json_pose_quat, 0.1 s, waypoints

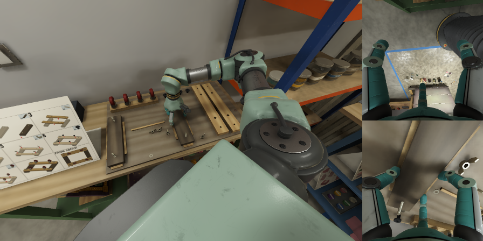R 442 -334 39, 0 0 -100, 42 91 0, 79, tips 0 -58 146, 35 22 146, -35 23 146. L 347 395 282, 0 0 -100, 0 -100 0, 142, tips 0 82 147, 71 -41 147, -71 -41 147. Base. Head -42 52. Camera 80 -51 598, 45 -42 -79, -68 -74 0
{"right": {"position": [0.442, -0.334, 0.039], "rotation": [0.000, 0.213, 0.977, 0.001], "gripper": 0.079, "thumb": [0.000, -0.058, 0.146], "index": [0.035, 0.022, 0.146], "middle": [-0.035, 0.023, 0.146]}, "left": {"position": [0.347, 0.395, 0.282], "rotation": [0.000, 1.000, 0.000, -0.001], "gripper": 0.142, "thumb": [0.000, 0.082, 0.147], "index": [0.071, -0.041, 0.147], "middle": [-0.071, -0.041, 0.147]}, "base": [0.000, 0.000, 0.000], "head": [-0.741, 0.908]}

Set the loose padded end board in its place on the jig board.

{"right": {"position": [0.442, -0.334, 0.038], "rotation": [0.002, 0.209, 0.978, 0.000], "gripper": 0.064, "thumb": [0.000, -0.041, 0.146], "index": [0.035, 0.012, 0.145], "middle": [-0.034, 0.012, 0.145]}, "left": {"position": [0.347, 0.396, 0.281], "rotation": [0.001, 1.000, 0.000, 0.000]}}
